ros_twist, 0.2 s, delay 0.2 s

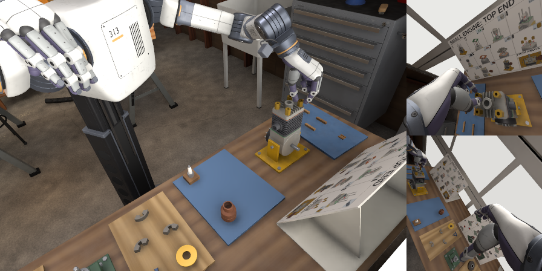R 292 -345 494, 0 0 -100, 100 0 0, 96, tips 15 -12 123, 21 106 124, 4 106 125, -13 107 122, -28 104 102. L 617 87 222, 0 0 -100, -100 10 0, 4, tips 15 -33 125, 16 -61 125, 6 -43 74, -10 -40 66, -21 -39 59. Base. Camera 659 -577 668, -37 65 -67, 91 41 -10

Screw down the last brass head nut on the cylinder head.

right_twist: {linear: {x: 0.000, y: 0.000, z: 0.000}, angular: {x: 0.00, y: 0.00, z: 0.00}}
right_gripper: {position: 0.096}
right_thumb: {thumb_x: 0.000, thumb_y: 0.000, thumb_z: 0.000}
right_index: {index_x: 0.000, index_y: 0.000, index_z: 0.000}
right_middle: {middle_x: 0.000, middle_y: 0.000, middle_z: 0.000}
right_ring: {ring_x: 0.000, ring_y: 0.000, ring_z: 0.000}
right_little: {little_x: 0.000, little_y: 0.000, little_z: 0.000}
left_twist: {linear: {x: -0.002, y: 0.000, z: -0.003}, angular: {x: -0.01, y: -0.01, z: -0.13}}
left_gripper: {position: 0.000}
left_thumb: {thumb_x: 0.010, thumb_y: -0.042, thumb_z: -0.014}
left_index: {index_x: 0.005, index_y: 0.010, index_z: -0.013}
left_middle: {middle_x: 0.000, middle_y: 0.000, middle_z: -0.006}
left_ring: {ring_x: 0.000, ring_y: 0.000, ring_z: -0.006}
left_little: {little_x: 0.000, little_y: 0.000, little_z: 0.000}
cmd_vel: {linear: {x: 0.000, y: 0.000}, angular: {z: 0.00}}
